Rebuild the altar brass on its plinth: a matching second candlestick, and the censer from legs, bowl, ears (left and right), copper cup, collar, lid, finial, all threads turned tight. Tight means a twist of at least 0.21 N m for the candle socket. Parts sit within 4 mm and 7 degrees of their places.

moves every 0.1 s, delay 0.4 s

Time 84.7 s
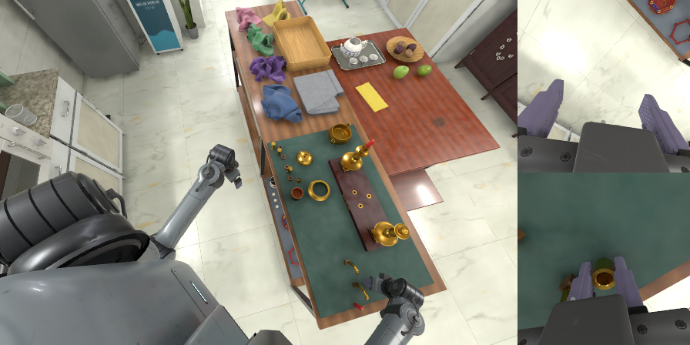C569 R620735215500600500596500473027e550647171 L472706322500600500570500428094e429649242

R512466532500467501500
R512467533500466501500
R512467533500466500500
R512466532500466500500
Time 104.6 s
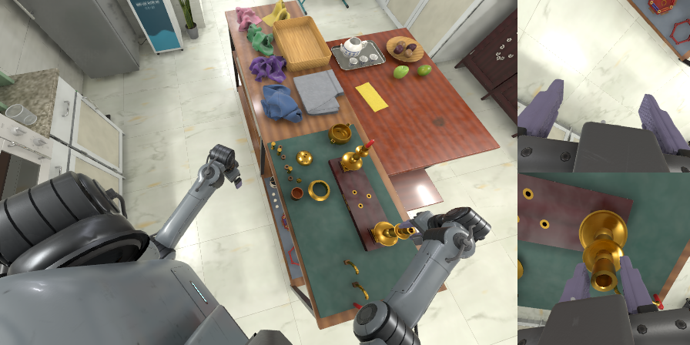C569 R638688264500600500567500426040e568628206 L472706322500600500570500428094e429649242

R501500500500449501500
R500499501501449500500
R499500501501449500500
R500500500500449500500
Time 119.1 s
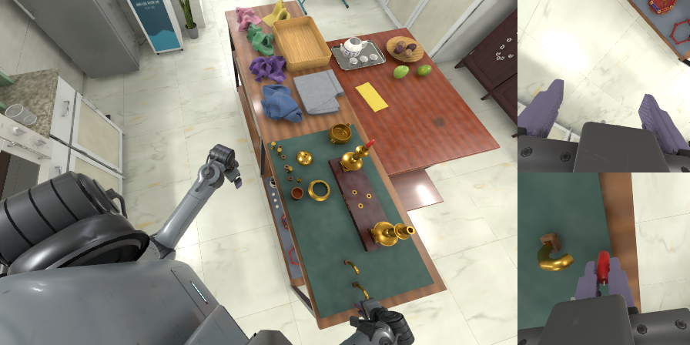C569 R602729195500600501524501403016e518651168 L472706322500600500570500428094e429649242

R505457534500505501500
R512461537500505500500
R518465538500504500500
R523470539500504500500
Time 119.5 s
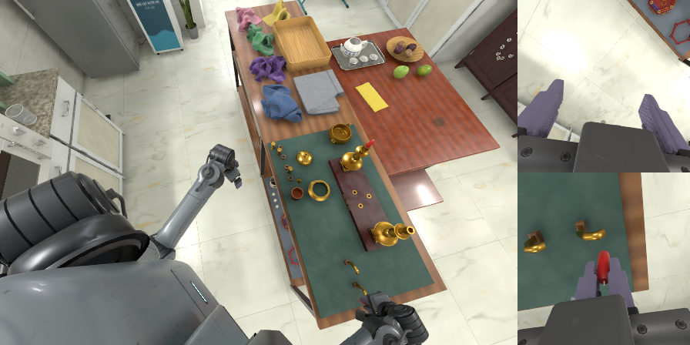C569 R600710205501600501521501402016e518651166 L472706322500600500570500428094e429649242

R526473540500505500500
R528476540500505500500
R530478540501504500500
R531479540501504500500
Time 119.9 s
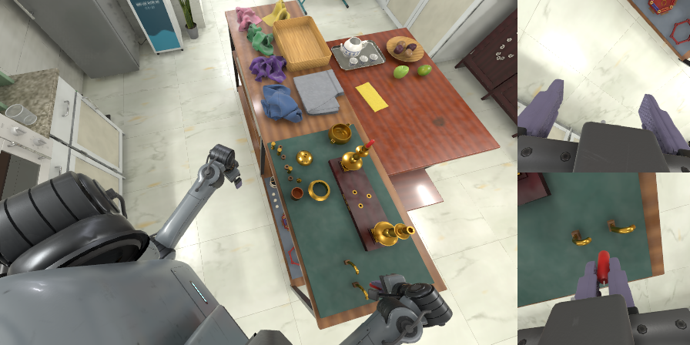C569 R605692220500600500514500401016e530651171 L472706322500600500570500428094e429649242

R532480541500505500500
R533481541500505500500
R532482539501504500500
R527485533
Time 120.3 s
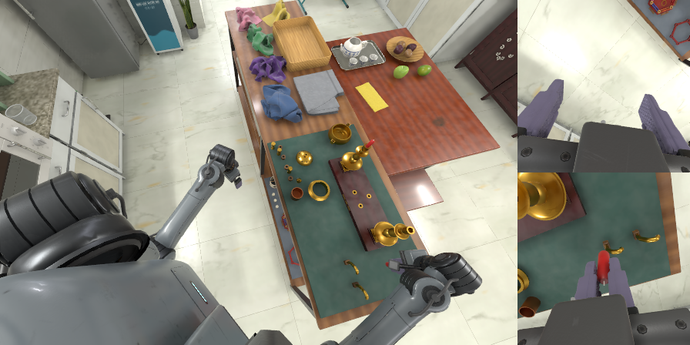C569 R617681238500600501507501400016e547646184 L472706322500600500570500428094e429649242

R521490527500501499500
R512498517
R505503508
hold
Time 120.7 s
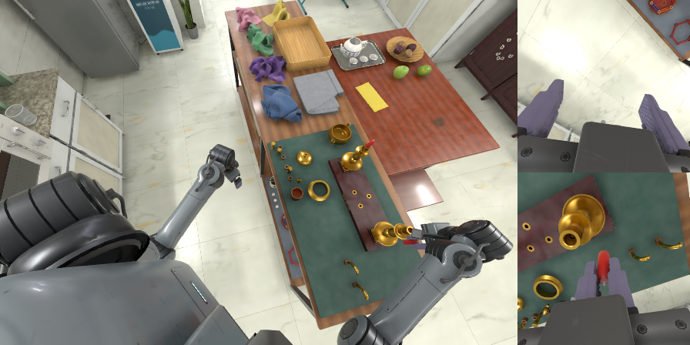C569 R631673256500600501499501400016e563635199 L472706322500600500570500428094e429649242

R501501500
hold
hold
hold
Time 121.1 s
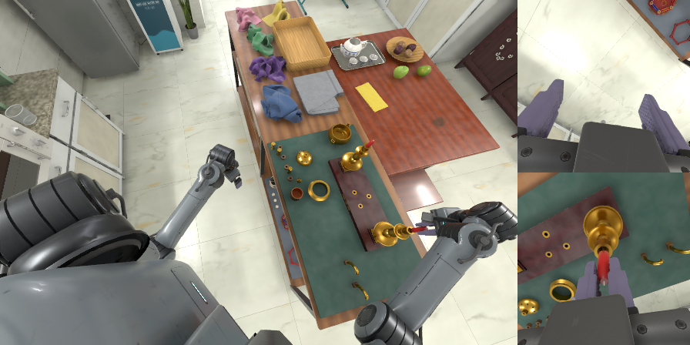C569 R638671264500600500498500400016e569628206 L472706322500600500570500428094e429649242

R499505499
R499509499
R499510500
R500507501
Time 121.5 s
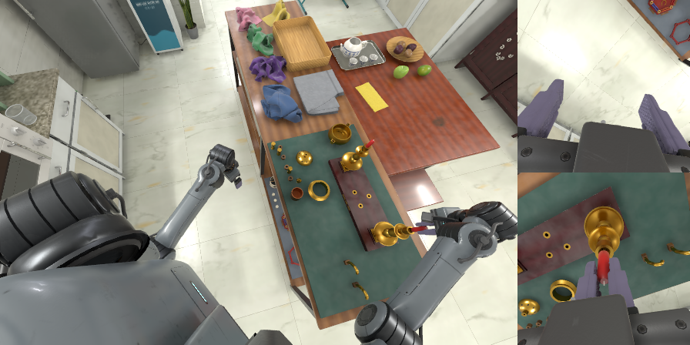C569 R638671264501600501499501400016e569627206 L472706322500600500570500428094e429649242

R500504500
hold
hold
hold
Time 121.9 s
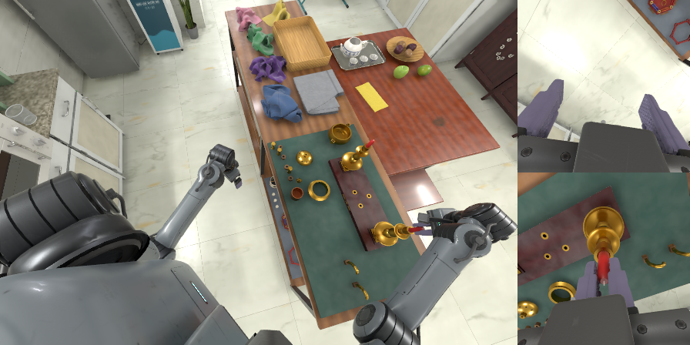C569 R638675264501600501499501400016e568628206 L472706322500600500570500428094e429649242

R500503500
R500506500
R499506500
R500504500500500500511
R500503500
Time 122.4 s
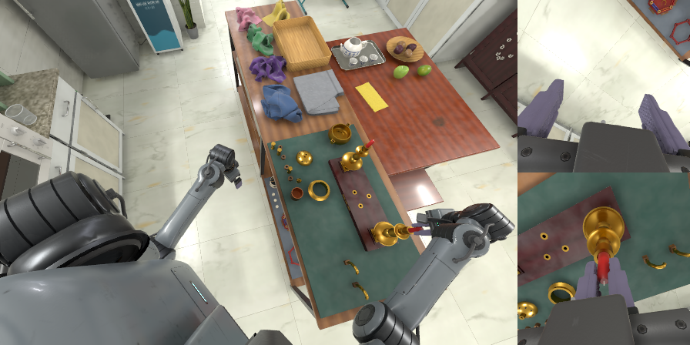C569 R638675264501600501499501400016e568628206 L472706322500600500570500428094e429649242

R500501500
hold
hold
hold
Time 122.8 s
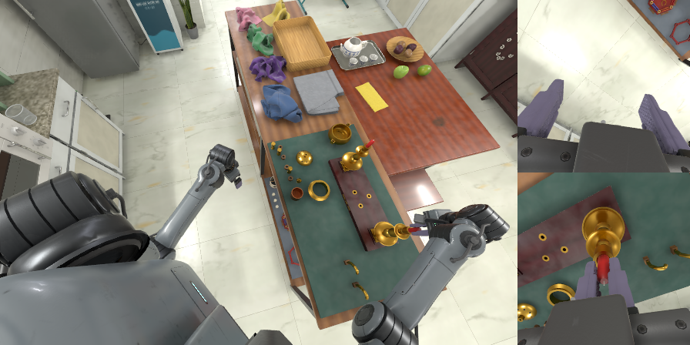C569 R638678264501600501498501400016e568628206 L472706322500600500570500428094e429649242

R500493500
R500485499
R500478495500499499500
R500475490500498498500
R500479483500495494500
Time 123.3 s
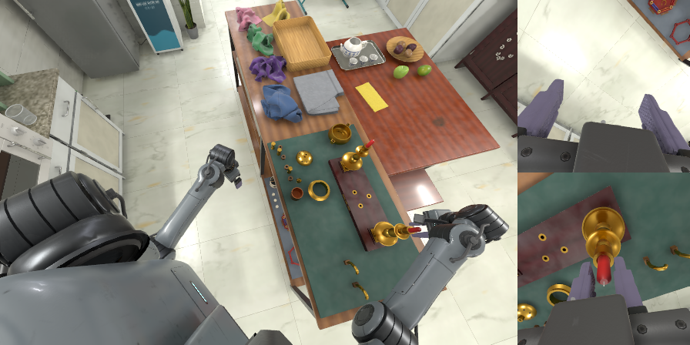C569 R638678264501600501498501400027e568628206 L472706322500600500570500428094e429649242

R500485477501492490500
R500493471501490487500
R500498469501489486500
R500500469502488486500
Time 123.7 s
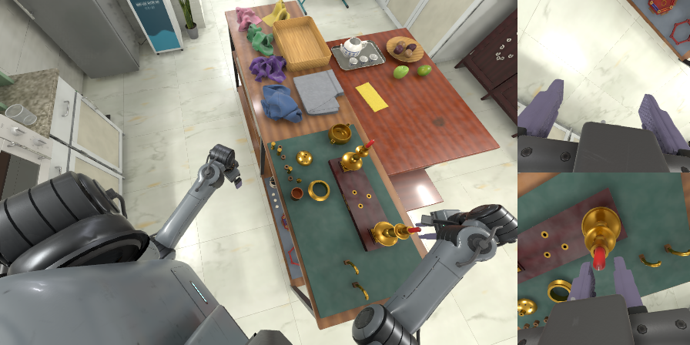C569 R637669262502600501500501400027e568629204 L472706322500600500570500428094e429649242

R500502469503488486500
R500503470503489486500
R500504470504489487500
R500503471504489487500
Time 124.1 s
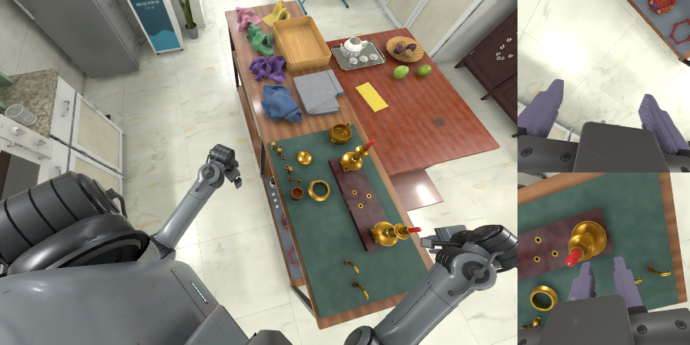C569 R637665250520598504515501401027e562639190 L472706322500600500570500428094e429649242

R499503473505490487500
R499503476504492490500
R499503480503494493500
R500502486
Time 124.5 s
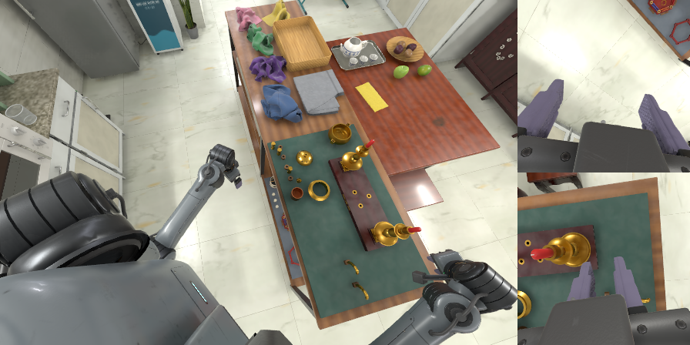C569 R637666236539591514533501405027e550647175 L472706322500600500570500428094e429649242

R499502491500499499500
R500501495
hold
hold
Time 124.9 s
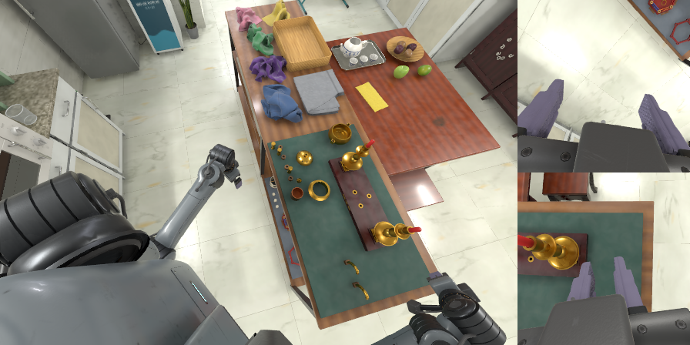C569 R637667226550583525545500411027e533650173 L472706322500600500570500428094e429649242

hold
hold
B505496500
B513489500
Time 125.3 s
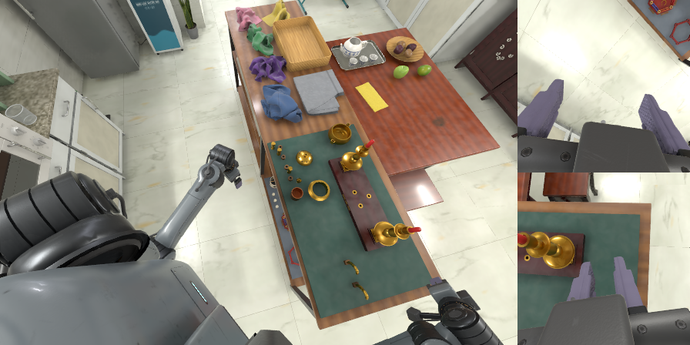C569 R637667223551582526546500411027e530651174 L472706322500600500570500428094e429649242

B521482500
B529475500
B536469500
B542464500
B546460500
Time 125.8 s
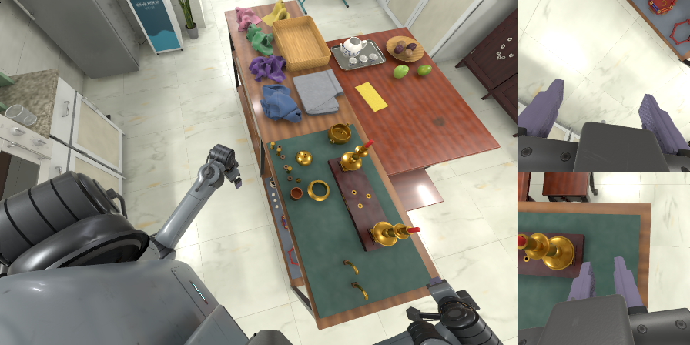C569 R636668221550582526545500411027e530651172 L471706321500600500570500428094e429649241

B549458501
R500499500 B549459501
B548460500
B545461500
